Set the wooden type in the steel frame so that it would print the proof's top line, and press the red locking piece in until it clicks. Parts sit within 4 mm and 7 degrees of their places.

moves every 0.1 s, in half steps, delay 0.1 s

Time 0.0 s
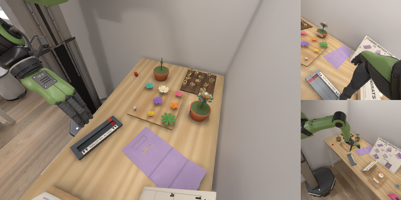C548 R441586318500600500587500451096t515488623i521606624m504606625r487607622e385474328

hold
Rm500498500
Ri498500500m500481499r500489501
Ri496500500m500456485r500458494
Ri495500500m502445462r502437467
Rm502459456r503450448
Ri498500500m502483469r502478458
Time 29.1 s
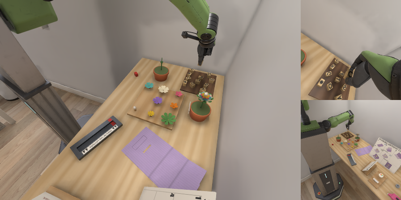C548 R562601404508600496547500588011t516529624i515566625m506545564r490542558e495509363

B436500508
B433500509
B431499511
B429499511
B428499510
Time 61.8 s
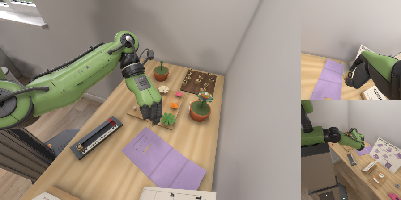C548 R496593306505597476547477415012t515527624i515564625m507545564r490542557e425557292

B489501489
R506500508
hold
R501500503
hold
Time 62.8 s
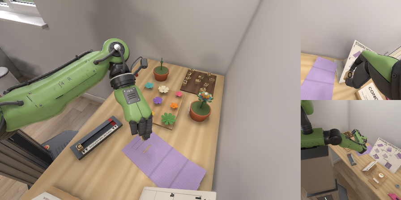C548 R493593302504597476545477414012t515527624i515564625m507545564r490542557e421557289

R485516505500496500500 B500500500
R471536511502490501500
R457552514503486503500
R445558517505484504500
R434564519507482505500
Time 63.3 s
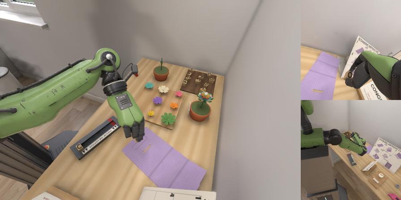C548 R486601304504597478552479417012t515527624i515564625m507545564r490542557e416559286

R426566518508482507500
R419564518510484508500
R416558517512486508500
R412552516512486508500
R408548514514488509500
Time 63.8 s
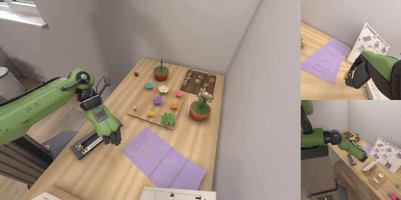C548 R462619309501599488567490426012t515527624i515564625m507545564r490542557e398563277

R404542513514490509500
R405536511513490511500
R414528510513492511500
R423522509512496508500
R440514507510498508500
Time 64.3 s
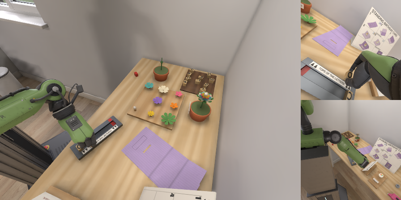C548 R438628312493600500572505431012t515527624i515564625m507545564r490542557e382561270

R456508506507498505500
R473506505505498504500
R489504502
hold
hold
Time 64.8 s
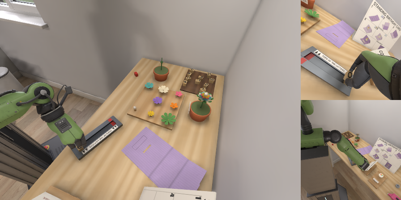C548 R432629313490599504573510432012t515527624i515564625m507545564r490542557e378560268

R501502509501500503500
R501504515
R501510509501498503500
R501514503
R499516497502500501500
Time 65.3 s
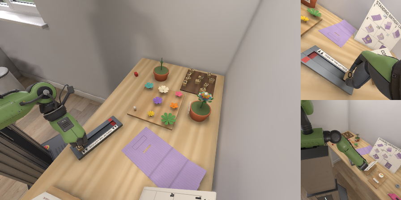C548 R432631315489599504573511433012t515527624i515564625m507545564r490542557e377562270

R499514497502500501500
R499512497
R500508500
R502506501
R503506499
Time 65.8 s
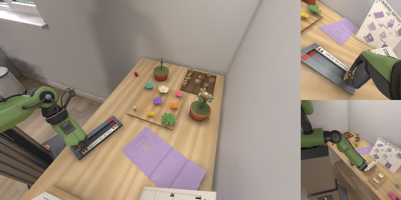C548 R432634315488599505573513433012t515527624i515564625m507545564r490542557e376563271

R501504496
R501502496
R501502498
R501504498
R500504500
